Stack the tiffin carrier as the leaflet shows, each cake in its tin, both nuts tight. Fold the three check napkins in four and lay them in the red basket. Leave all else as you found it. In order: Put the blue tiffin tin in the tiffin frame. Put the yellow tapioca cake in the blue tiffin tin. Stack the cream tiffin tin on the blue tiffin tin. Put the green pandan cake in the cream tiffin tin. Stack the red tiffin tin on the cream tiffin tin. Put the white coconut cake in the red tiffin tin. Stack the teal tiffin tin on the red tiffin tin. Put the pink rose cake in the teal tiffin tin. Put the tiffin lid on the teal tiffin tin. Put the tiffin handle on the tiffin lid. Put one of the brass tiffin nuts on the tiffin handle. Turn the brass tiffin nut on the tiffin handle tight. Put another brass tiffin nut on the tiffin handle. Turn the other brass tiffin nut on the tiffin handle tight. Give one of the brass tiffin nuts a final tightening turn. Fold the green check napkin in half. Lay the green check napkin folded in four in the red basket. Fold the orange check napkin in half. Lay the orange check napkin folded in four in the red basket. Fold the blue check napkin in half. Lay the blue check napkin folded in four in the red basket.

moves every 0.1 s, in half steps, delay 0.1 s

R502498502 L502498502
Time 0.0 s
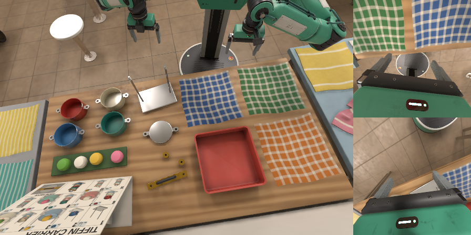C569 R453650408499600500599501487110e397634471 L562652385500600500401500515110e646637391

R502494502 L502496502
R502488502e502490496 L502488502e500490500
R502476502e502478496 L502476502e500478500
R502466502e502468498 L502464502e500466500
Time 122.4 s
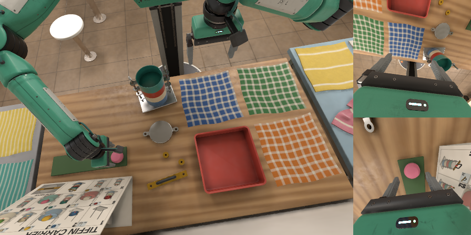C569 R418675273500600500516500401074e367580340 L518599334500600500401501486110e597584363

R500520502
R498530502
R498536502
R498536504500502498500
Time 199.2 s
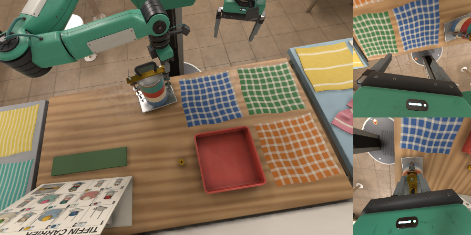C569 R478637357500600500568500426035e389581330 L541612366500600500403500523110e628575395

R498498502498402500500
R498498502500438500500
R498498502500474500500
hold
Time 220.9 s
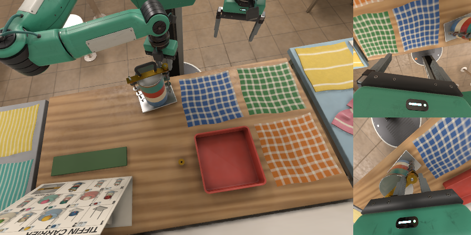C569 R478637357500600500596500471035e389579330 L541612366500600500403500523110e628575395

hold
R498498502500500500496
hold
R498498502500500500496
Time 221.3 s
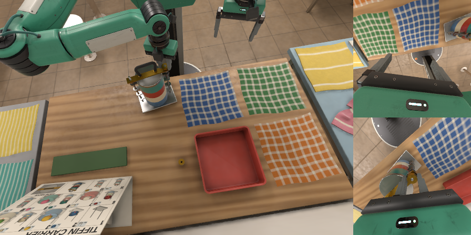C569 R478637357500600500596500471028e389579330 L541612366500600500403500523110e628575395

hold
R498498502500522500500
R498498502500562500500e498498500
R498498502500594500500
R498498502500604500500
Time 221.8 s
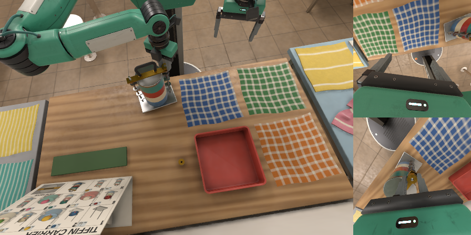C569 R478637357500600500578500438028e389579330 L541612367500600500403500523110e628575395

R498498502500604500500
R498498502500604502500
R498498502500590502500
R498498502500564500500
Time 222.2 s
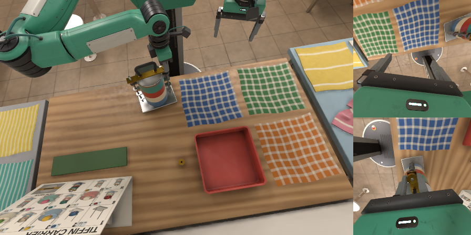C569 R478637357500600500518500402028e390582330 L541612366500600500403500523110e628575395

R498498502500544500500
R498498502500536500500
R498498502500534500500
R498498502500534500500
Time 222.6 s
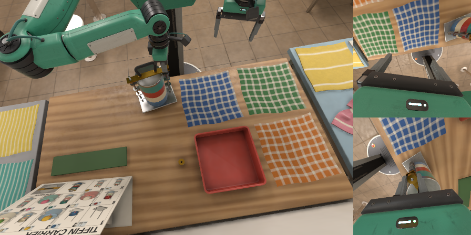C569 R478637357500600500486500401028e390583330 L541612367500600500403500523110e628575395

R498498502500550500500e496500500
R498498502500576500500
R498498502500574500500
R498498502500542500500
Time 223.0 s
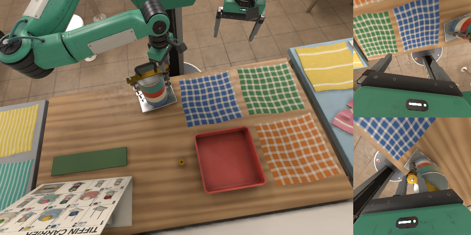C569 R478637357500600500447500415028e389584330 L541612367500600500403500523110e628575395

hold
hold
hold
R498498502500498500514
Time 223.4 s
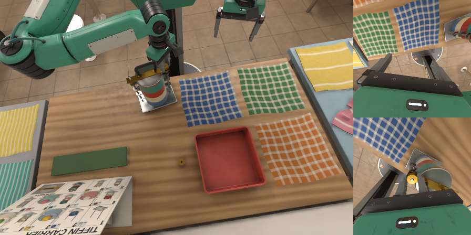C569 R478637357500600500443500418028e389584330 L541612367500600500403500523110e628575395

R498498502500500500507
R498498502500500500496
hold
R500498502500476500500
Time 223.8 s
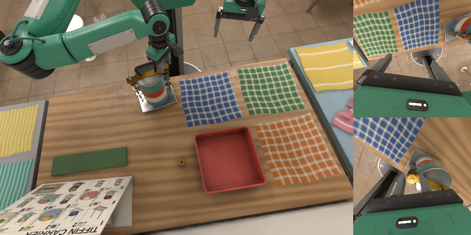C569 R478637357500600500443500418037e389584330 L541612367500600500403500523110e628575395

R500498502500438498500
R498498502500408498500
R496500502500396500500e496482498
R498500502500394500497
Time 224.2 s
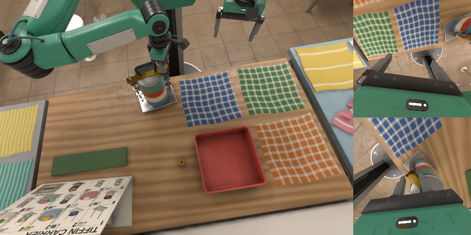C569 R477637357500600500496500400037e389582330 L541612367500600500403500523110e628575395

R500498502498396498500
R500498502500394498500
R498498502500396500500
R498498502500394500500
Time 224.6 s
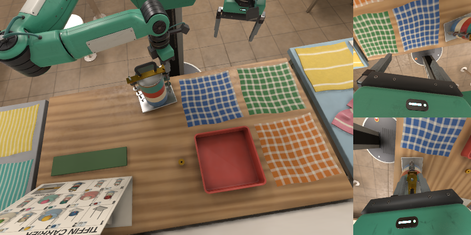C569 R478637357500600500572500431034e390580330 L541612367500600500403500523110e628575395

R498498502498394500500
R498498502500418500500
R498498502500458500500
R498500502500488498500
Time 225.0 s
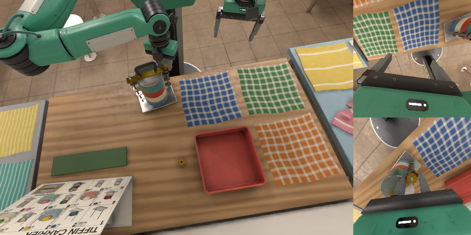C569 R478637357500600500596500471034e390579330 L541612367500600500403500523110e628575395

hold
R498498502500500500500
hold
hold
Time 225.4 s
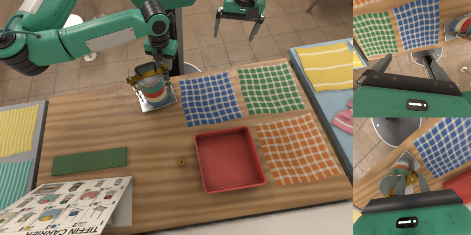C569 R478637357500600500596500472034e390579330 L541612367500600500403500523110e628575395

R498500502500500500496
hold
R498498502500500500496
R498498502500502500496
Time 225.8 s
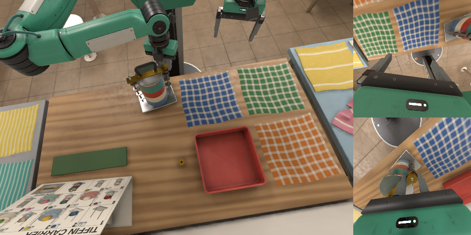C569 R478637357500600500596500472028e390579330 L541612367500600500403500523110e628575395

R500498502500500500496
hold
R498498502500522500496e498496500
R498498502500564500500
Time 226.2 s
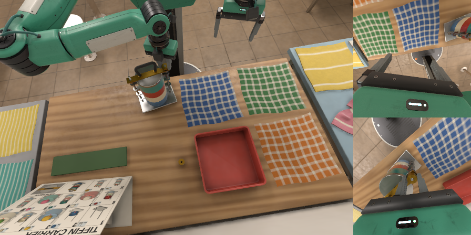C569 R478637357500600500592500461027e390579330 L541612366500600500403500523110e628575395

R498498502500594500500
R500498502500604500500
R500498502500606500500
R500498502500604500500e498506500
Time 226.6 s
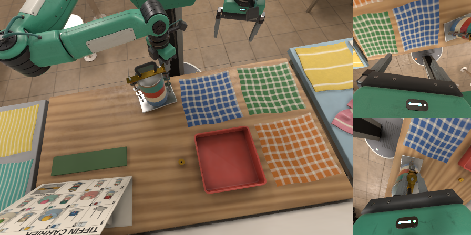C569 R477637357500600500542500409027e389581330 L541612367500600500403500523110e628575395

R500498502500604500500
R500498502500604500500
R500498502500606500500
R500498502500606500500
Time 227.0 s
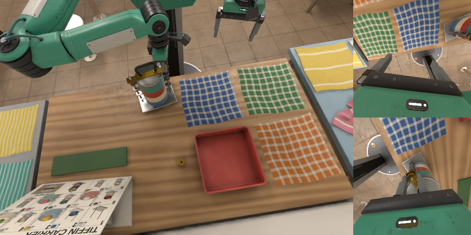C569 R477637357500600500478500403026e389583330 L541612367500600500403500523110e628575395

R500498502500584500500
R500498502502544500500
hold
R500498502500500500500
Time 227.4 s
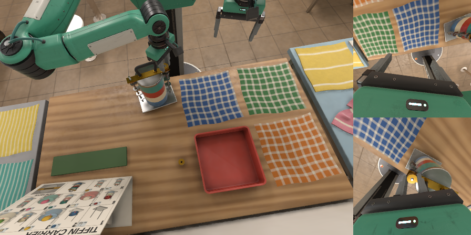C569 R477637357500600500443500418027e389585330 L541612367500600500403500523110e628575395

hold
R500498502500500500508
hold
hold
hold
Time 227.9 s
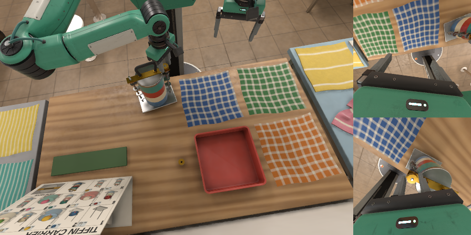C569 R478637357500600500443500418035e390585330 L541612367500600500403500523110e628575395

R498500502500476500500
R498500502500436500500e496488498
R498498502500406498500
R498498502498396498500
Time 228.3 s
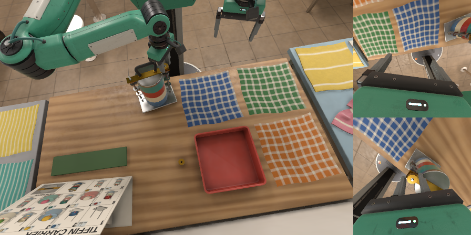C569 R478637357500600500469500405035e390583330 L541612366500600500403500523110e628575395

R498500502498396498500
R498498502500396500500
R498498502500396500500
R498498502500394500500e498484498
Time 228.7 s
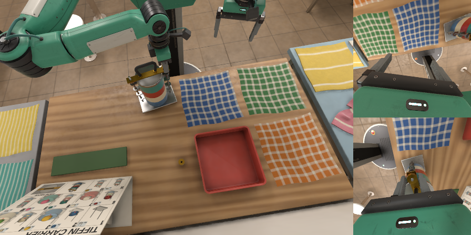C569 R478637357500600500542500409035e390581330 L541612367500600500403500523110e628575395

R498498502500396500500
R498498502500396500500
R498498502500416498500
R498500502500456498500
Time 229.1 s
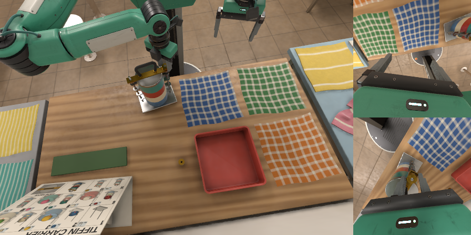C569 R478637357500600500592500461035e390579330 L541612367500600500403500523110e628575395

hold
hold
hold
R498498502500502500496
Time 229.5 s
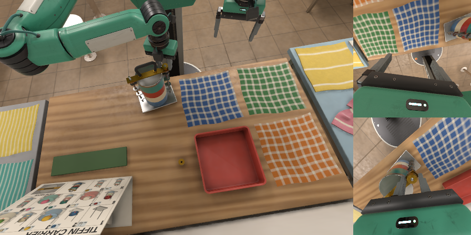C569 R478637357500600500596500472035e389579330 L541612366500600500403500523110e628575395

hold
R498498502500500500496
hold
R498498502500500500496
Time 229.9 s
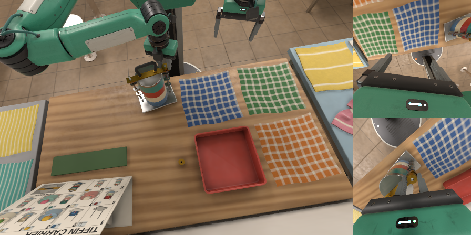C569 R478637357500600500596500471028e389579330 L541612367500600500403500523110e628575395

hold
R498498502500522500496
R498498502500562500500
R498498502500594502500
R498498502500604502500e502506500
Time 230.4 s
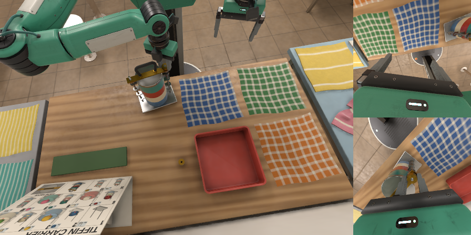C569 R478637357501600500584500445028e389580330 L541612366500600500403500523110e628575395

R498498502500590500500
R498498502500562500500
R498498502500542500500
R498498502500536500500
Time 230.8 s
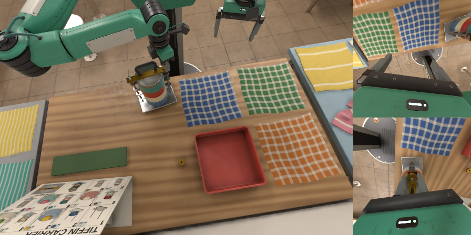C569 R478637357500600500542500409028e389581330 L541612366500600500403500523110e628575395

R498498502500536500500
R498498502500534500500
R498498502500534500500
R498498502500536500500
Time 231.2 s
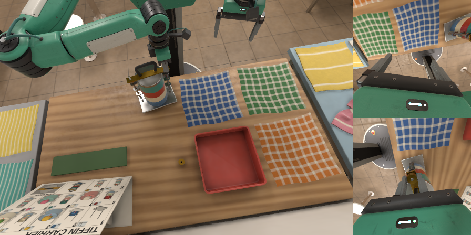C569 R478637357500600500518500402028e389582330 L541612367500600500403500523110e628575395

R498498502500536500500
R498498502500534500500e500498500
R498498502500534500500
R498498502500534500500
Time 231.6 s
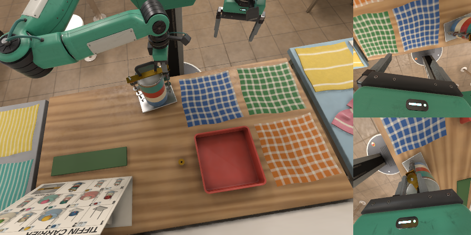C569 R478637357500600500493500400028e389582330 L541612367500600500403500523110e628575395

R498498502500550500500
R498498502500576500500
R498498502502574500500
R498498502502542500500
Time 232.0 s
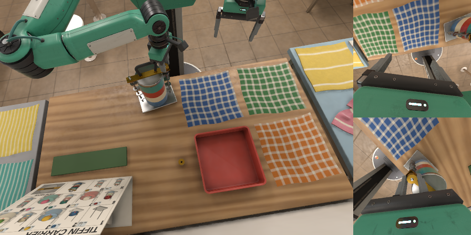C569 R478637357501600499452500412028e389584330 L541612367500600500403500523110e628575395

hold
hold
R498498502500500500514
R498498502500500500507
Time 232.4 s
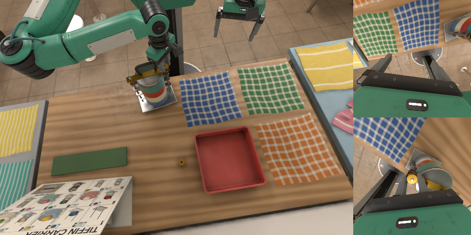C569 R478637357500600500443500418037e389585330 L541612367500600500403500523110e628575395

hold
hold
R498498502500494500500
R498498502500458500500
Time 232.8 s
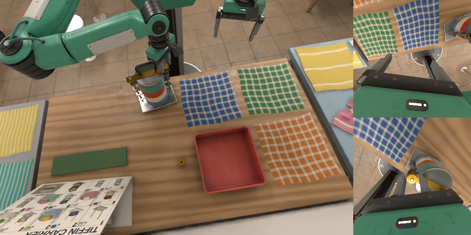C569 R478637357500600500443500418035e389585330 L541612367500600500403500523110e628575395

R498498502498420500500e500484498
R500500502498398500500
R500500502500396500500
R500498502500396500500
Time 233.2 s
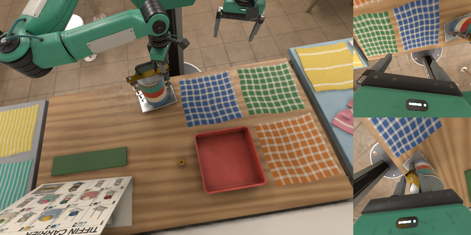C569 R478637357500600500496500400035e390582330 L541612367500600500403500523110e628575395

R498498502500394498500
R498498502500396498500
R496498502500396500500
R498498502500394500500e498484498
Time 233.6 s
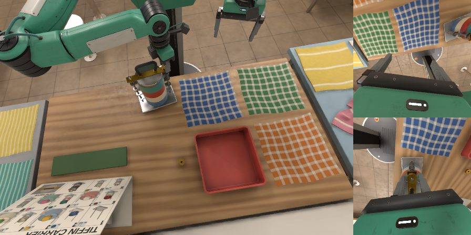C569 R478637357500600500572500430035e390580330 L541612367500600500403500523110e628575395

R498500502500402500500
R500498502500438498500
R498498502500476500500
hold
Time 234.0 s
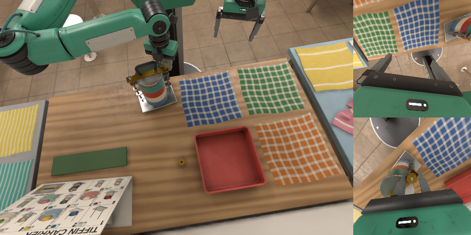C569 R478637357500600500596500470035e390578330 L541612367500600500403500523110e628575395

R498500502
hold
hold
R498498502500500500496
hold
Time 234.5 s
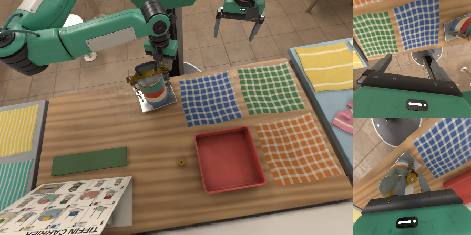C569 R478637357500600500596500471035e390578330 L541612367500600500403500523110e628575395

R498498502500500500496
hold
R498498502500500498496
hold
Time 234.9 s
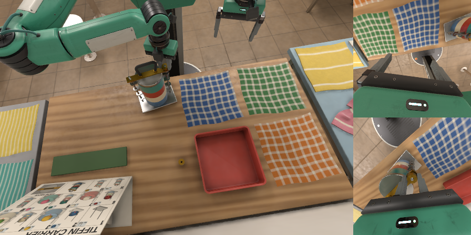C569 R478637357500600500596500471028e389578330 L541612367500600500403500523110e628575395

R498498502500522500500
R498498502500564500500
R498498502500594500500
R498498502500604502500
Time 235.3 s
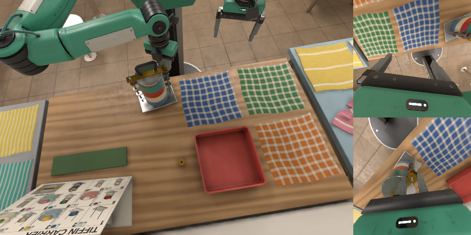C569 R478637357501600500578500438028e389580330 L541612366500600500403500523110e628575395

R500498502500590502500
R500498502500564500500
R500498502500544500500e500502500
R498498502500536500500
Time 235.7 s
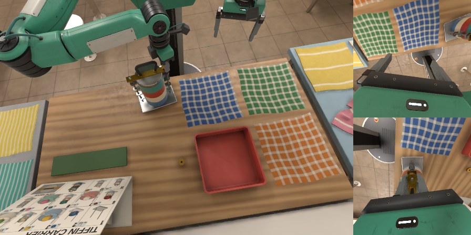C569 R478637357500600500541500409028e390581330 L541612366500600500403500523110e628575395

R498498502500534500500
R498498502500534500500
R500498502500534500500
R500498502500534500500
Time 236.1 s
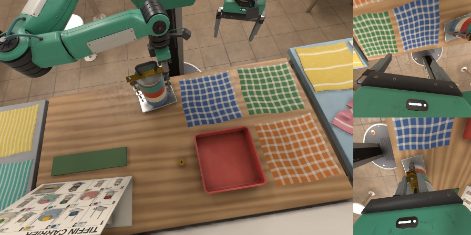C569 R478637357500600500517500402028e390582330 L541612367500600500403500523110e628575395

R500498502500536500500
R500498502500536500500
R500498502500534500500e500500500
R500498502500534500500
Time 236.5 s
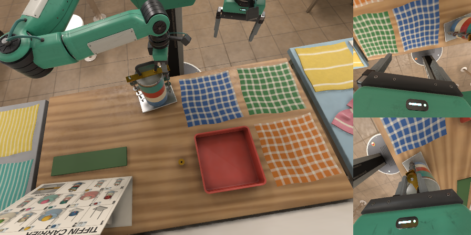C569 R478637357500600500492500400028e390583330 L541612366500600500403500523110e628575395

R500498502500536500500
R500498502500536500500
R500498502500534498500
R500498502500534498500
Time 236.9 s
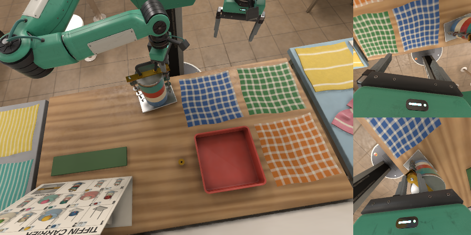C569 R478637357500600500468500405028e390584330 L541612366500600500403500523110e628575395

R498498502500534500500
R498498502500536500500
R500498502500528500500
R500498502500514500500
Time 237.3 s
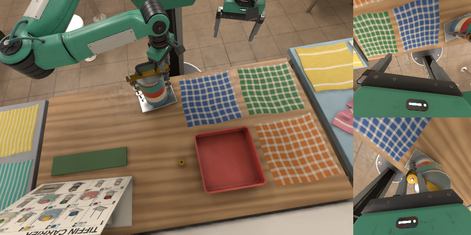C569 R478637357500600500446500416028e389585330 L541612366500600500403500523110e628575395

hold
hold
R500498502500500500515
R498498502500500500507
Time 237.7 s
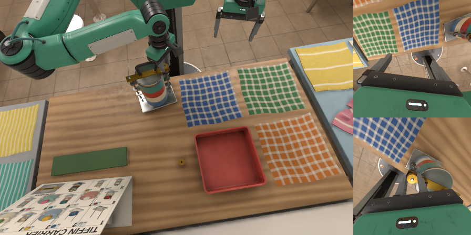C569 R478637357500600500443500418028e389585330 L541612367500600500403500523110e628575395

hold
hold
R498498502500492500500
R498498502500458500500e498488498
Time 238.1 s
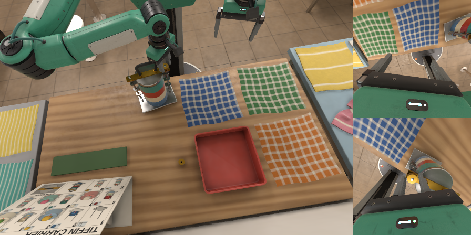C569 R478637357500600500443500418035e389585330 L541612367500600500403500523110e628575395

R500500502500420498500
R500500502498400498500
R498498502498396500500
R498498502500396500500
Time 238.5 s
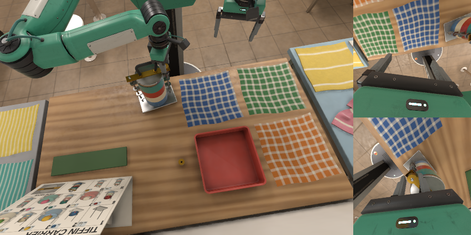C569 R478637357500600500496500400035e390582330 L541612367500600500403500523110e628575395

R498498502500396500500
R498500502500394498500
R498498502500394498500e498484500
R498498502500396500500
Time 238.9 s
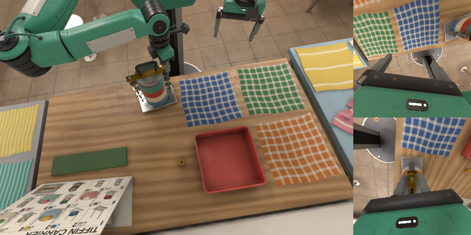C569 R478637357500600500566500425035e389580330 L541612366500600500403500523110e628575395

R498498502500404500500
R498500502500436500500
hold
R498498502
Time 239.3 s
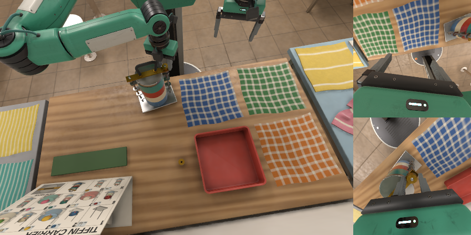C569 R478637357500600500596500471035e390579330 L541612367500600500403500523110e628575395

hold
R498498502500500500496
hold
R498500502500500500496
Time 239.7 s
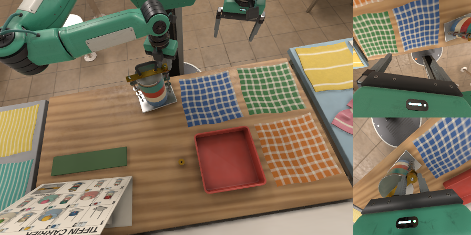C569 R478637357500600500596500471031e390578330 L541612367500600500403500523110e628575395

hold
R498500502500500500496
hold
R498500502500508500500
R498500502500542500500
